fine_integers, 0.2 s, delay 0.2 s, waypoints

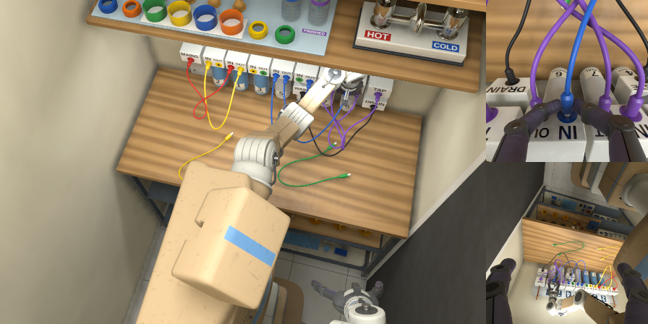R 297 37 536, -10 48 -87, -98 -21 0, 126, tips 0 -74 146, 0 74 147. L 232 799 208, 0 31 -95, -100 0 0, 10, tips 0 14 146, 0 -13 146. Base. Camera 170 -195 1622, -15 41 -90, 97 24 -6
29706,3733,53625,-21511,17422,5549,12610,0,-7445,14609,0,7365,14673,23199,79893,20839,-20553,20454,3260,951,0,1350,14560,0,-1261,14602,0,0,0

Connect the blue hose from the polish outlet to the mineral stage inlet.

29754,3539,53625,-21508,17419,5557,12610,0,-7436,14613,0,7360,14675,23250,81349,21039,-20379,20443,3414,0,0,-1503,12908,0,2746,11948,-23,-6,0
